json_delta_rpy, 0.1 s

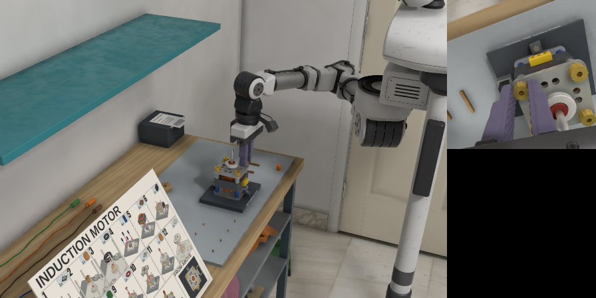R 590 -19 938, 0 1 -100, 12 99 1, 16. Base. Camera 102 1380 1733, 33 -83 -46, -93 -38 2

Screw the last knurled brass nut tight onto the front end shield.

{"arm": {"position": {"x": 0.2, "y": 0.5, "z": 0.0}, "rotation": {"roll": -0.1, "pitch": -0.1, "yaw": -12.9}, "grip": 0.08}}
